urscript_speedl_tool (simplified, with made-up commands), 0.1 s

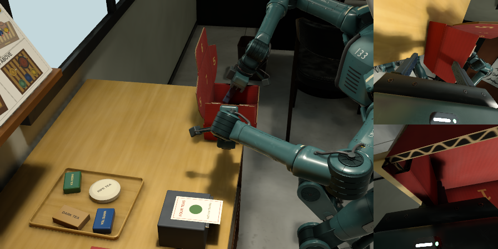R 119 824 1349, -44 89 6, -16 -1 -99, 9. L 101 741 1048, 12 60 79, 10 -80 59, 86. Base. Camera 1644, -2 57 82, 100 3 0

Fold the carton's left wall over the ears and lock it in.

right: speedl(in_tool([0.000, 0.000, 0.000, 0.00, 0.00, 0.00]), a=5)
right: rq_move(240)
left: speedl(in_tool([-0.001, 0.003, -0.001, 0.00, 0.00, 0.00]), a=5)
left: rq_move(48)
set_base([0.000, 0.000, 0.00])
